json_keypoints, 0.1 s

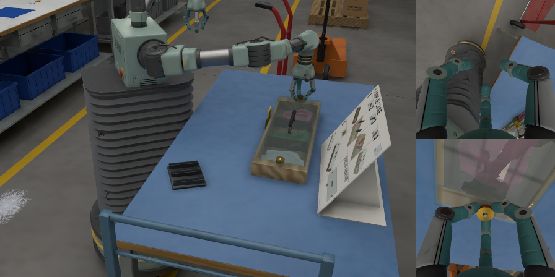R 635 -282 73, 0 0 -100, -64 77 0, 23, tips 0 -19 146, 17 10 146, -17 10 146. L 377 320 229, 0 0 -100, 97 24 0, 55, tips 0 36 146, 31 -17 147, -31 -17 146. Base. Camera -334 -1748 831, 31 81 -49, 94 -35 1
{"right": {"points": [634.8, -281.1, 193.4, 648.2, -298.0, 73.4, 620.8, -265.2, 73.3], "thumb": [0.0, -19.5, 145.8], "index": [16.7, 9.6, 146.1], "middle": [-16.5, 10.1, 145.9]}, "left": {"points": [377.6, 319.5, 349.3, 413.6, 328.5, 229.2, 340.9, 310.6, 229.4], "thumb": [0.0, 35.6, 146.4], "index": [30.5, -17.5, 146.8], "middle": [-30.9, -17.3, 146.4]}, "base": [0.0, 0.0, 0.000]}

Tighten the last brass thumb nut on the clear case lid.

{"right": {"points": [635.8, -281.2, 194.0, 636.6, -296.1, 74.2, 635.0, -268.5, 73.9], "thumb": [0.0, -5.7, 139.5], "index": [-2.5, -1.0, 134.9], "middle": [0.7, -1.9, 135.8]}, "left": {"points": [377.6, 319.7, 349.3, 413.5, 328.6, 229.2, 340.8, 310.7, 229.5], "thumb": [0.0, 35.3, 146.1], "index": [31.2, -18.0, 146.0], "middle": [-31.0, -17.3, 146.3]}, "base": [0.1, 0.2, 0.000]}
